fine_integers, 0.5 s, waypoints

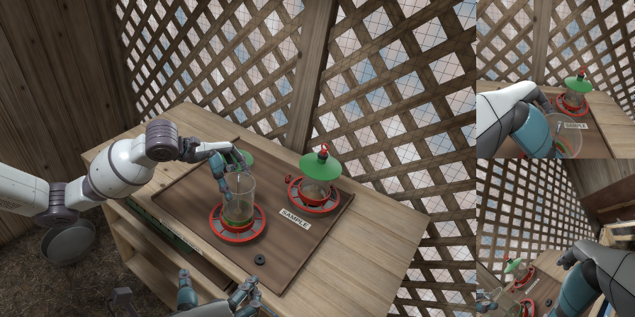R 604 -46 225, 33 82 -47, 93 -38 0, 119, tips 21 -14 152, 30 130 154, 6 130 155. L 722 259 197, 47 -43 -77, -67 -74 1, 66, tips 22 6 154, 22 -104 155, 9 -56 78. Base. Camera 554 -372 823, 19 74 -64, 97 -24 2
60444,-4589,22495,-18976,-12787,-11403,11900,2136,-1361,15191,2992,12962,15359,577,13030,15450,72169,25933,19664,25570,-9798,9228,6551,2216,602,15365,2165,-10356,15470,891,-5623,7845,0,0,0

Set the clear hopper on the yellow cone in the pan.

60435,-4596,22484,-18975,-12787,-11405,11900,2125,-1353,15192,2996,12954,15362,572,13023,15453,72104,25958,18398,25585,-9773,9267,5051,2267,-1204,15592,2333,-8495,15276,894,-5577,7880,2,-1,4
